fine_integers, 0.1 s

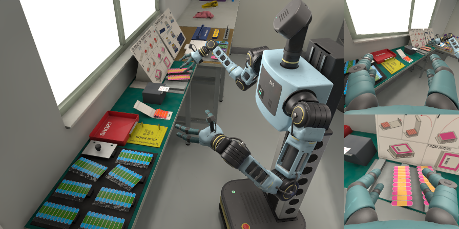R 386 -636 906, 82 -6 -57, -7 -100 0, 84, tips 19 -50 131, 19 50 131, -19 50 132, -19 -49 132. L 451 145 1060, 42 -90 -12, -90 -43 7, 112, tips 19 66 131, 19 -66 131, -19 -66 131, -19 66 131. Base. Camera 591 891 1675, -6 -80 -60, -99 11 -3
38631,-63559,90621,27576,-984,14363,8352,1866,-5011,13116,1857,4961,13133,-1857,4983,13151,-1857,-4947,13163,45142,14452,106046,16497,-9711,13923,11170,1857,6612,13103,1857,-6614,13101,-1857,-6614,13101,-1857,6616,13100,0,0,0

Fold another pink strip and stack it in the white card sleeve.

38918,-63605,90017,27579,-985,14369,8385,1866,-5028,13114,1857,4993,13129,-1857,5016,13147,-1857,-4979,13159,45137,14443,106051,16479,-9708,13935,11170,1857,6612,13103,1857,-6616,13100,-1857,-6616,13100,-1857,6616,13100,3,-7,1
